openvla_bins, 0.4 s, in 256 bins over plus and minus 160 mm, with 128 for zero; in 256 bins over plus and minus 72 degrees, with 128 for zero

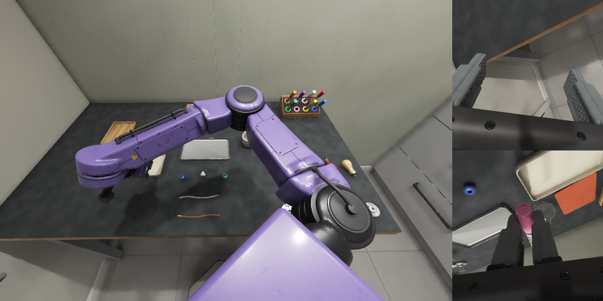R -265 45 547, -7 7 100, -96 -26 -4, 16. L -522 241 345, -15 13 98, 77 64 3, 94. Base. Head -40 50. Camera 1414, 0 -64 -77

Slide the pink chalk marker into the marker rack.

192 84 155 140 132 178 0 128 128 128 128 128 128 255 128 128 128 128 128
